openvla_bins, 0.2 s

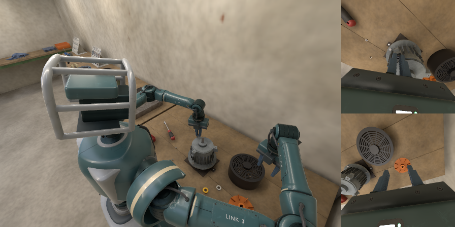R 405 230 650, 9 78 62, 51 50 -70, 50. L 171 125 949, 11 79 61, 89 19 -41, 9. Base. Camera 869, -10 -79 -61

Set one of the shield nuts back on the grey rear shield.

128 128 128 128 128 128 115 127 126 126 122 76 88 46 128 128 128
